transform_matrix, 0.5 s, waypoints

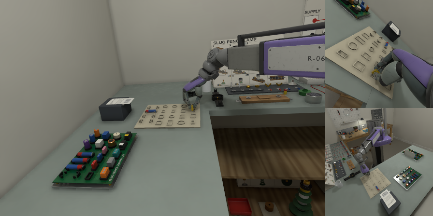R 588 -378 37, -1 0 -100, 98 21 -1, 3, tips 15 39 121, 24 59 122, 7 56 123, -8 30 73, -17 31 65. Base. Camera 380 432 376, 37 -85 -38, -93 -36 -10
matrix: -0.208 0.978 -0.006 0.588 0.978 0.208 0.001 -0.378 0.002 -0.006 -1.000 0.037; gripper: 0.003; thumb: 0.015 0.039 0.121; index: 0.024 0.059 0.122; middle: 0.007 0.056 0.123; ring: -0.008 0.030 0.073; little: -0.017 0.031 0.065
base: 0.000 0.000 0.000

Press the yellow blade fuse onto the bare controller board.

matrix: -0.217 0.976 0.003 0.626 0.976 0.217 0.001 -0.268 0.001 0.003 -1.000 0.051; gripper: 0.000; thumb: 0.017 0.053 0.115; index: 0.023 0.053 0.120; middle: 0.006 0.047 0.119; ring: -0.008 0.028 0.066; little: -0.016 0.030 0.058
